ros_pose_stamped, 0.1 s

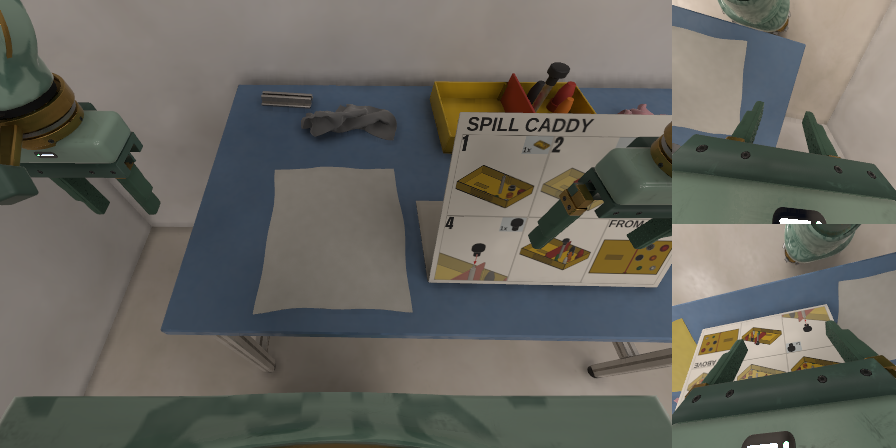R 305 -300 232, 0 0 -100, 0 100 0, 110. L 353 264 236, 1 1 -100, 0 100 1, 55. Base. Head 0 57. Camera 125 0 542, 54 0 -84, 0 -100 0
right_pose: {position: {x: 0.3052, y: -0.2998, z: 0.2323}, orientation: {x: 0.000, y: 1.000, z: 0.000, w: 0.000}}
right_gripper: {position: 0.1100}
left_pose: {position: {x: 0.3530, y: 0.2640, z: 0.2360}, orientation: {x: 0.002, y: 1.000, z: 0.003, w: 0.004}}
left_gripper: {position: 0.0549}
base: {forward: 0.0000, left: 0.0000, turn_left: 0.000}
head: {pan: -0.001, tilt: 0.998}

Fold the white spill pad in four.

right_pose: {position: {x: 0.3057, y: -0.2969, z: 0.2297}, orientation: {x: 0.000, y: 1.000, z: 0.000, w: 0.000}}
left_pose: {position: {x: 0.3526, y: 0.2615, z: 0.2334}, orientation: {x: 0.002, y: 1.000, z: 0.002, w: 0.003}}
base: {forward: 0.0000, left: 0.0001, turn_left: 0.000}
